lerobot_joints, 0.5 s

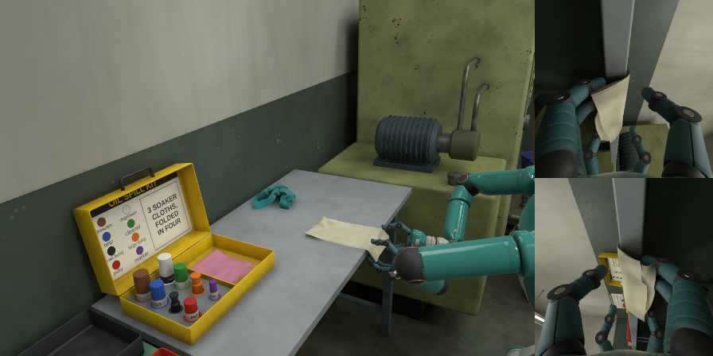R joints 86 49 -99 113 -44 -85 -62, 583 -67 845, 96 24 12, 12 3 -99, 47, tips 0 -32 145, 12 32 146, -12 32 147. L joints 99 43 -114 111 -37 -94 -53, 582 54 845, 96 -24 13, -12 3 99, 49, tips 0 33 145, 12 -33 147, -12 -33 147. Torso joints 384. Base. Camera 179 1309 1643, 51 -78 -37, -85 -53 -6
{"right_j1.pos": 86.3, "right_j2.pos": 48.7, "right_j3.pos": -99.1, "right_j4.pos": 112.5, "right_j5.pos": -44.5, "right_j6.pos": -84.9, "right_j7.pos": -61.8, "right_grip.pos": 37, "right_thumb_x.pos": 0.0, "right_thumb_y.pos": -31.7, "right_thumb_z.pos": 145.2, "right_index_x.pos": 11.5, "right_index_y.pos": 31.9, "right_index_z.pos": 146.5, "right_middle_x.pos": -11.5, "right_middle_y.pos": 32.1, "right_middle_z.pos": 146.6, "left_j1.pos": 99.0, "left_j2.pos": 43.1, "left_j3.pos": -114.2, "left_j4.pos": 111.3, "left_j5.pos": -36.9, "left_j6.pos": -94.0, "left_j7.pos": -52.7, "left_grip.pos": 39, "left_thumb_x.pos": 0.0, "left_thumb_y.pos": 33.5, "left_thumb_z.pos": 145.3, "left_index_x.pos": 11.5, "left_index_y.pos": -32.6, "left_index_z.pos": 146.8, "left_middle_x.pos": -11.5, "left_middle_y.pos": -32.6, "left_middle_z.pos": 146.6, "t1.pos": 384.0, "forward.pos": 0.0, "left.pos": 0.0, "turn_left.pos": 0.0}

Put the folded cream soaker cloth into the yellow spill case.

{"right_j1.pos": 86.5, "right_j2.pos": 49.4, "right_j3.pos": -98.8, "right_j4.pos": 114.8, "right_j5.pos": -44.2, "right_j6.pos": -85.7, "right_j7.pos": -63.1, "right_grip.pos": 17, "right_thumb_x.pos": 0.0, "right_thumb_y.pos": -14.4, "right_thumb_z.pos": 141.2, "right_index_x.pos": 11.5, "right_index_y.pos": 18.2, "right_index_z.pos": 143.5, "right_middle_x.pos": -11.5, "right_middle_y.pos": 18.5, "right_middle_z.pos": 143.7, "left_j1.pos": 99.6, "left_j2.pos": 43.8, "left_j3.pos": -113.9, "left_j4.pos": 113.7, "left_j5.pos": -36.6, "left_j6.pos": -94.9, "left_j7.pos": -54.0, "left_grip.pos": 20, "left_thumb_x.pos": 0.0, "left_thumb_y.pos": 18.0, "left_thumb_z.pos": 142.2, "left_index_x.pos": 11.5, "left_index_y.pos": -19.1, "left_index_z.pos": 144.7, "left_middle_x.pos": -11.5, "left_middle_y.pos": -19.2, "left_middle_z.pos": 144.7, "t1.pos": 384.0, "forward.pos": 0.1, "left.pos": 0.0, "turn_left.pos": 0.0}
